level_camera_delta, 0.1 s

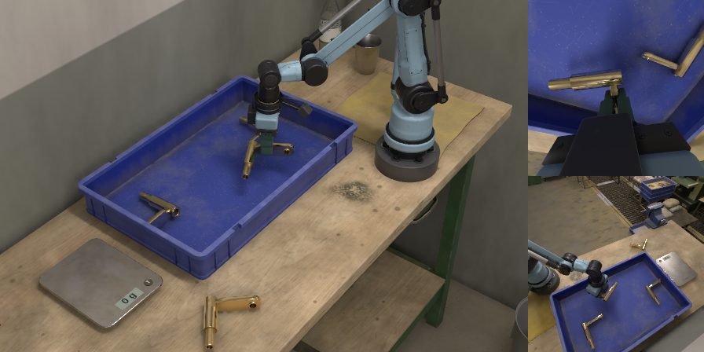R -9 1129 1493, -3 100 7, 9 -7 99, 11. Camera 1213, -1 63 77, 100 1 0

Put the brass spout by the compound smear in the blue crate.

R497515500500500500489
